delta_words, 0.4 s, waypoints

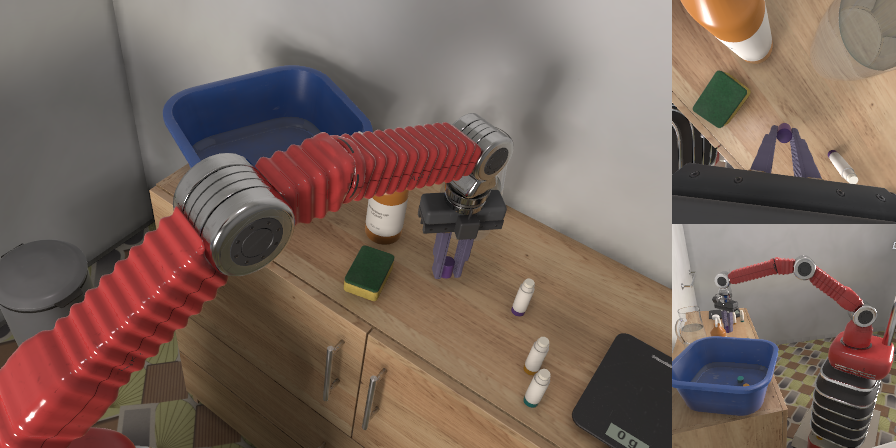R 246 870 773, 1 100 1, 99 -2 12, 24. Camera 931, 4 71 71, 100 -6 0

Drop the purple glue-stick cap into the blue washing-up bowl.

R left 56 up 74 away 13 tipaway 1 close 23
